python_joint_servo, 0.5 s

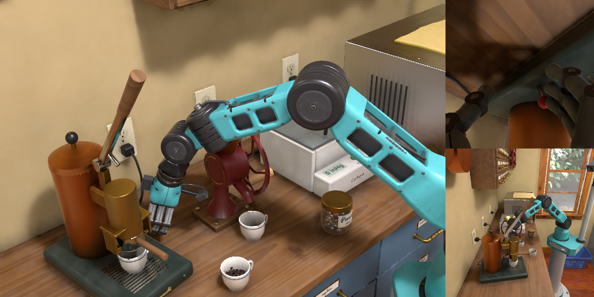R joints 12 45 78 -3 35 -110, 668 -128 76, 38 -4 -92, -16 98 -11, 50, tips 0 -33 122, 19 31 123, 0 31 123, -19 33 123. Camera 360 812 830, 13 -85 -51, -99 -11 -6
arm.servo_j([0.216, 0.779, 1.357, -0.053, 0.610, -1.928])
arm.gripper.move(0.050)
arm.move_thumb(0.000, -0.033, 0.122)
arm.move_index(0.019, 0.031, 0.123)
arm.move_middle(0.000, 0.031, 0.123)
arm.move_ring(-0.019, 0.033, 0.123)

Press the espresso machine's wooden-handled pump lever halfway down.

arm.servo_j([0.226, 0.816, 1.282, -0.058, 0.647, -1.931])
arm.move_thumb(0.000, -0.032, 0.122)
arm.move_ring(-0.019, 0.031, 0.123)
